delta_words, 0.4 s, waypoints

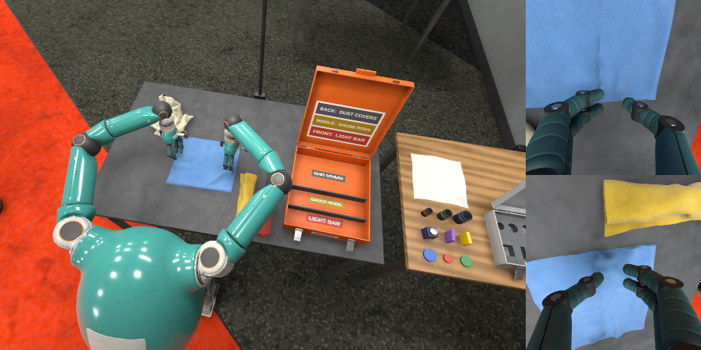R -98 1050 601, -10 97 -21, -15 -22 -96, 27, tips 0 -22 146, 12 21 146, -12 21 147. L -340 1052 647, 4 97 -23, -16 -22 -96, 26, tips 0 22 145, 12 -21 146, -12 -21 146. Base. Camera 1124, 4 89 46, 100 -5 0

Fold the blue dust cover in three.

R left 10 up 5 near 69 tipaway 9 cw 1 tipright 2 close 1t500500500i500500500m500500500 L left 11 up 6 near 69 tipaway 9 tipright 1 open 1t500500500i500500500m500499500 B500500500
